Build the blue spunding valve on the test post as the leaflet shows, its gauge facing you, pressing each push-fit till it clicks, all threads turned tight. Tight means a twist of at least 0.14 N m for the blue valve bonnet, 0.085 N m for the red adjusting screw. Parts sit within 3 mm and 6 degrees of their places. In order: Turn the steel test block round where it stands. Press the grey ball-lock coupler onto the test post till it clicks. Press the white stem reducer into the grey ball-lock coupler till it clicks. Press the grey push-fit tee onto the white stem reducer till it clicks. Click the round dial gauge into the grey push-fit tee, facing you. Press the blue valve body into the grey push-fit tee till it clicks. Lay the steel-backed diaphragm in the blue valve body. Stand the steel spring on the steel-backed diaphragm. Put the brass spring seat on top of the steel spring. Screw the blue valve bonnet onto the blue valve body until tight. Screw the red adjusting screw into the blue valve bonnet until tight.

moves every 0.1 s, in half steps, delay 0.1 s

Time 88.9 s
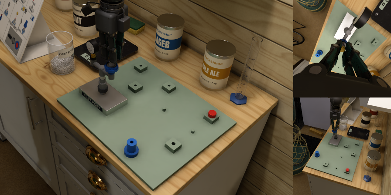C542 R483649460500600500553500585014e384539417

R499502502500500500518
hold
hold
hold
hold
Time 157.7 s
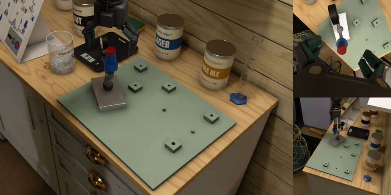C542 R483645461500600500598500478112e400532395

R500478487
R503464467
R506456441
R508458418
R511468404
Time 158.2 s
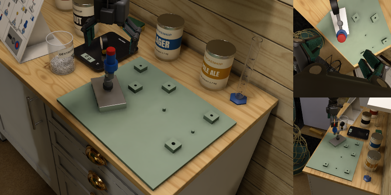C542 R484636449500600500598500478112e397527385

R511480404e493480432
R509486414e497484437
R508490431
R504492453
R503496473
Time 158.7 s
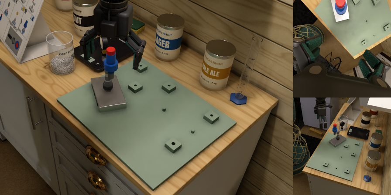C542 R486633428500600500598500478112e395523371

hold
R499500497
hold
hold
R494512506501486498460
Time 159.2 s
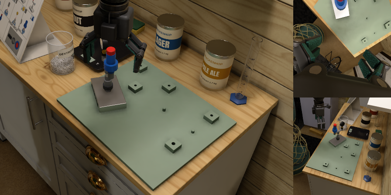C542 R486633427500600500598500478112e395523370

R485526512501470496460
R474542518500450494460e519502475
R468554525500434494460
R463564527501426492460
R462568529499422491460
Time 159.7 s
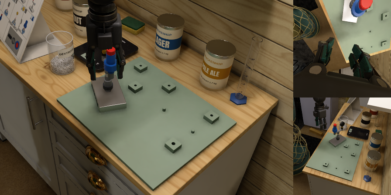C542 R480645432505600501596495527031e400524365

R460566530497422490469e538512484
R460564530497424490500e541514487
R462564529497424490500e537514496
R462566529495422490500e535516508
R460566528493422489500e532518518
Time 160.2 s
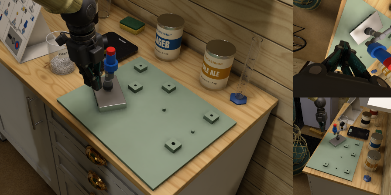C542 R469663440513599503553490584000e410527364

R460564528491424488500e529518525
R462566529491424488500
R464568530491424490500
R475570527491436490500
R488572523493450491500
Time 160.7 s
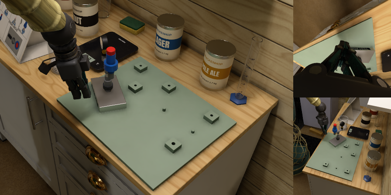C542 R460681448520598506486497599000e416533376

R503564516496470494500e523528555
R513552511498486499500e526528541
R517538506500496500500e521522531
R514526503
R506512502
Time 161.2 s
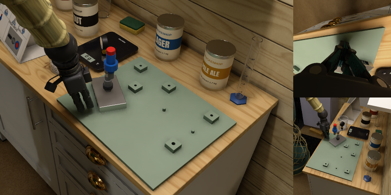C542 R463695451522597506472500596000e421539387

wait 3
R500500500
hold
hold
R506500502
R514500503
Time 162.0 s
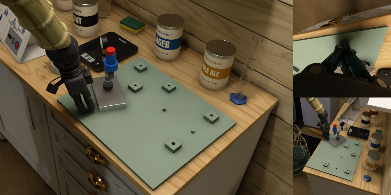C542 R463695451522597506472500596000e422539387

R520500503500496500500
R523500502500490500500
R522500499500486500500
R524500498500484500500
R526500499500484500500
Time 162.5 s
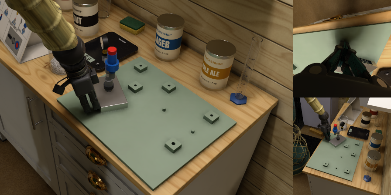C542 R469695451521597508465500594000e428542382

R525500501501484498500
R525500501501484498500
R525500502500482500500
R525500502500482500500
R527500503501484498500e532518469
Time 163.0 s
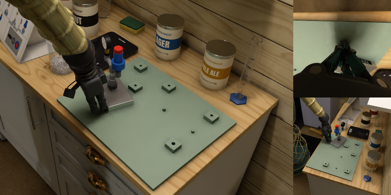C542 R475695451519598511451500587000e436545375

R522500504501486498500e526516473
R518500504500488500500
hold
hold
hold
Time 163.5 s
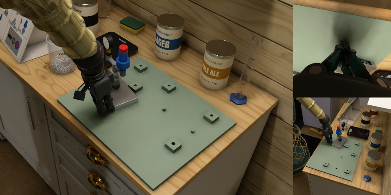C542 R478695451518598513443500582000e441548370

R489490494
R476478483
R472456467
R476438453501500498540
R490424444500500500540e479472397
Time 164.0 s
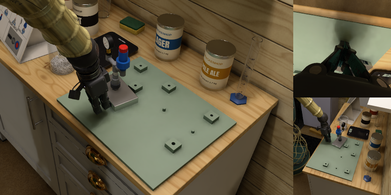C542 R474689446519597513443500582000e435542361

R504416440497500503540e490484378
R521410442495500507540e498500374
R528412444492500510540e505510385
R538412448489500513540
R543416452488500517535
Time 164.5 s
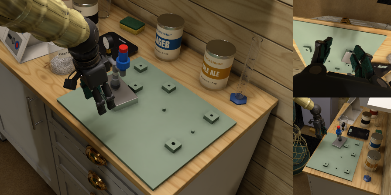C542 R478666431514599510442500582091e434542330

R541424457488500517500
R535434461488500515500e509516463
R525450473490500511500e510512478
R517468483494500506500
R509486493497500503500
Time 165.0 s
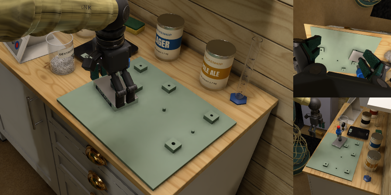C542 R487649420501600501442500582112e436545320

R503494499497500501500
hold
hold
hold
hold
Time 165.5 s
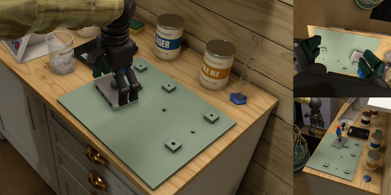C542 R488648420500600500442500582112e436545321

hold
hold
hold
hold
hold
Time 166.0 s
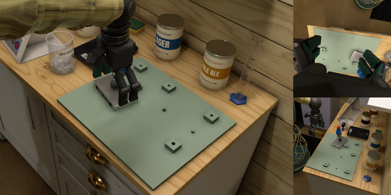C542 R488648420500600500442500582112e436545321

hold
hold
hold
hold
hold
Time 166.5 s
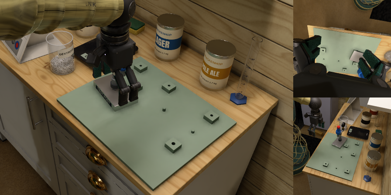C542 R488648420500600500442500582112e436545321

done
